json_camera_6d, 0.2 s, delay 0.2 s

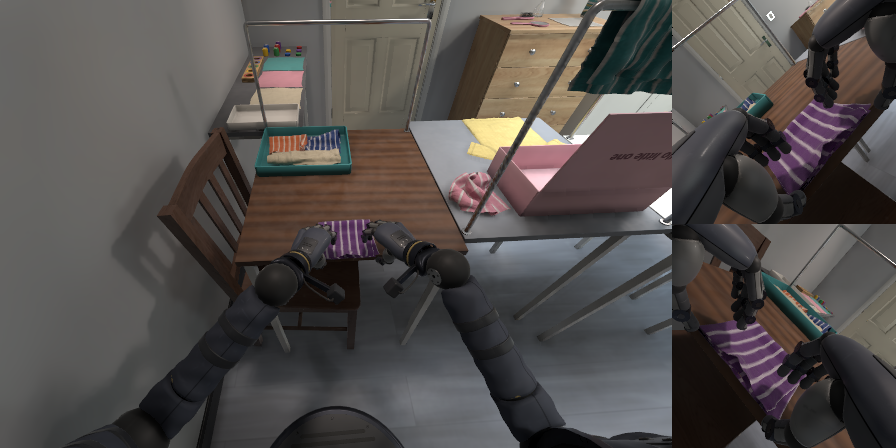R 95 64 665, -22 34 91, -48 -85 20, 45, tips 15 17 124, 21 77 125, 4 77 125, -13 78 121, -28 80 110. L -23 70 658, 17 29 94, -33 92 -22, 42, tips 15 -18 124, 21 -76 125, 4 -76 125, -13 -76 122, -27 -78 109. Base. Head -4 48. Camera 1348, 0 -67 -74
{"right": {"position": [0.095, 0.064, 0.665], "rotation": [-0.848, 0.395, -0.353, -0.480, -0.854, 0.199], "gripper": 0.045, "thumb": [0.015, 0.017, 0.124], "index": [0.021, 0.077, 0.125], "middle": [0.004, 0.077, 0.125], "ring": [-0.013, 0.078, 0.121], "little": [-0.028, 0.080, 0.110]}, "left": {"position": [-0.023, 0.070, 0.658], "rotation": [0.930, 0.273, -0.246, -0.329, 0.918, -0.223], "gripper": 0.042, "thumb": [0.015, -0.018, 0.124], "index": [0.021, -0.076, 0.125], "middle": [0.004, -0.076, 0.125], "ring": [-0.013, -0.076, 0.122], "little": [-0.027, -0.078, 0.109]}, "base": [0.000, 0.000, 0.000], "head": [-0.071, 0.838]}

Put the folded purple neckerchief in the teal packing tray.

{"right": {"position": [0.098, 0.071, 0.675], "rotation": [-0.855, 0.386, -0.346, -0.474, -0.853, 0.218], "gripper": 0.060, "thumb": [0.015, 0.009, 0.124], "index": [0.021, 0.085, 0.125], "middle": [0.004, 0.085, 0.125], "ring": [-0.013, 0.085, 0.121], "little": [-0.028, 0.086, 0.110]}, "left": {"position": [-0.026, 0.077, 0.669], "rotation": [0.930, 0.272, -0.248, -0.332, 0.910, -0.247], "gripper": 0.057, "thumb": [0.015, -0.010, 0.124], "index": [0.021, -0.083, 0.125], "middle": [0.004, -0.083, 0.125], "ring": [-0.013, -0.084, 0.122], "little": [-0.027, -0.085, 0.109]}, "base": [0.000, 0.000, 0.000], "head": [-0.071, 0.838]}
